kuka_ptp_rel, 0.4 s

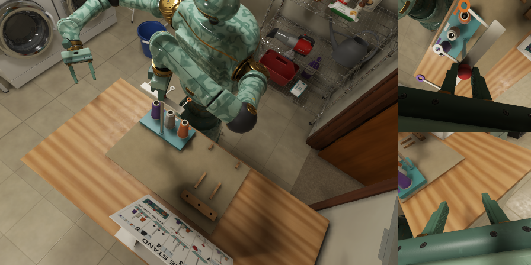R joints 71 70 -65 95 -71 64 -79, 537 -276 145, 29 77 -58, 94 -34 1, 63. L joints 122 27 -78 103 -114 133 157, 412 89 326, 1 -1 -100, 82 57 0, 25. Torso joints 286. Base. Camera 736 466 994, -42 -24 -88, -71 69 15

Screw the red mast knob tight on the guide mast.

R: PTP_REL {A1 -0.03, A2 0.06, A3 0.02, A4 0.03, A5 0.05, A6 -0.01, A7 -0.05}
L: PTP_REL {A1 0.39, A2 -0.08, A3 -0.32, A4 -0.06, A5 0.55, A6 -0.38, A7 -3.02}
L: GRIP(19.5)
